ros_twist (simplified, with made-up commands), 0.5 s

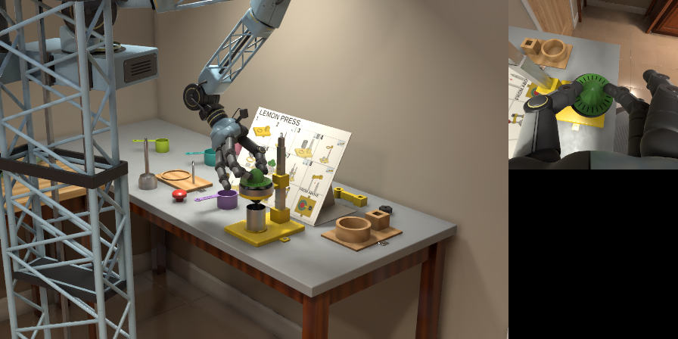R 328 -322 195, -19 -74 -65, -97 24 2, 37, tips 0 -31 175, 30 94 176, 0 29 178, -30 94 176. Base. Camera -1373 -1223 851, 84 44 -32, 47 -88 1

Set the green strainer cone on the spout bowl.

twist: {linear: {x: 0.002, y: -0.003, z: -0.022}, angular: {x: 0.00, y: 0.00, z: 0.00}}
gripper: {position: 0.022}
thumb: {thumb_x: 0.000, thumb_y: 0.000, thumb_z: 0.000}
index: {index_x: 0.000, index_y: 0.000, index_z: 0.000}
middle: {middle_x: 0.000, middle_y: 0.000, middle_z: 0.000}
ring: {ring_x: 0.000, ring_y: 0.000, ring_z: 0.000}
cmd_vel: {linear: {x: 0.000, y: 0.000}, angular: {z: 0.000}}
